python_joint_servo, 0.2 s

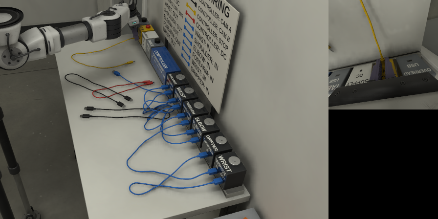R joints -15 88 -93 57 77 -81 73, 771 461 853, 22 1 -97, -1 100 1, 10. Torso joints 635. Base. Camera 364 -1055 1696, 28 72 -64, 95 -31 6
arm.servo_j([-0.260, 1.528, -1.630, 1.003, 1.351, -1.420, 1.279])
arm.gripper.move(0.010)
torso.move(0.635)
base.move(0.000, 0.000, 0.000)

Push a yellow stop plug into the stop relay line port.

arm.servo_j([-0.255, 1.528, -1.631, 1.015, 1.349, -1.424, 1.289])
arm.gripper.move(0.000)
